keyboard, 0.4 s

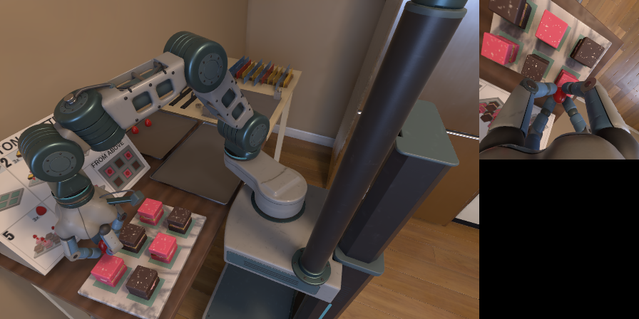R -271 522 303, 1 100 1, -55 1 -84, 21, tips 0 -19 157, 20 0 157, 0 21 157, -21 0 157. Base. Camera 645, 3 66 75, 100 -5 0

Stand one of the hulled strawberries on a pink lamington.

> a1 f4 s16 q1 x15
